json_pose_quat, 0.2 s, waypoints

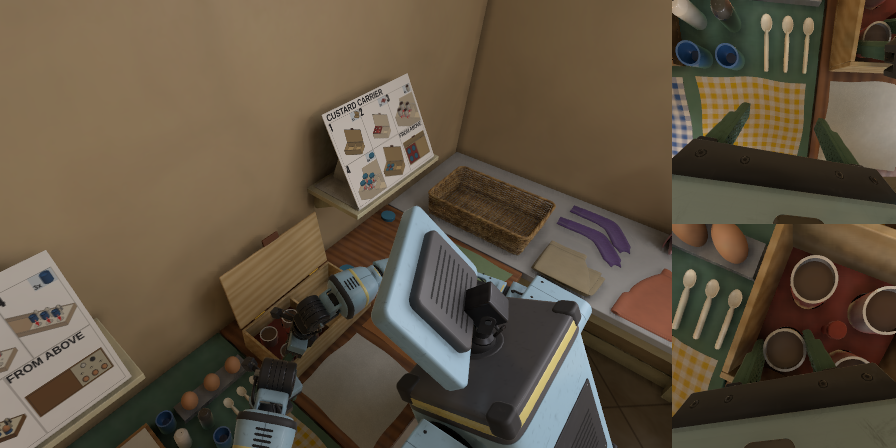R 583 152 58, 32 22 -92, 58 -81 1, 52. L 445 315 149, 21 -4 -98, -18 -98 0, 91. Base. Camera 15 581 1141, 51 -57 -65, -75 -67 0
{"right": {"position": [0.583, 0.152, 0.058], "rotation": [0.058, -0.933, -0.302, -0.188], "gripper": 0.052}, "left": {"position": [0.445, 0.315, 0.149], "rotation": [0.011, 0.990, -0.087, 0.109], "gripper": 0.091}, "base": [0.000, 0.000, 0.000]}

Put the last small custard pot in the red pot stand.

{"right": {"gripper": 0.046}, "left": {"position": [0.446, 0.316, 0.149]}}
